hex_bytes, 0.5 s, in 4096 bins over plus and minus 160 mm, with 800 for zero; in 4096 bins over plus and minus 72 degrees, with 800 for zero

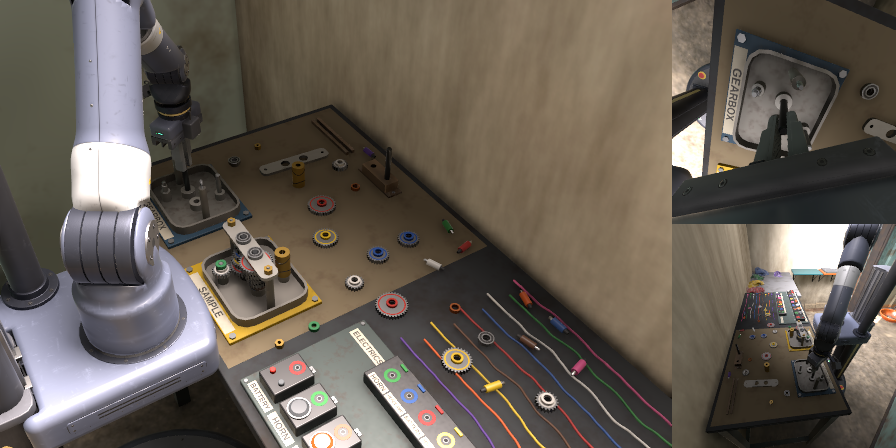R -304 841 1130, 0 100 0, 39 -1 92, 11. Base. Camera 939, 1 67 75, 100 -1 0

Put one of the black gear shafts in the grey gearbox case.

80080180080C803800C8F800800800
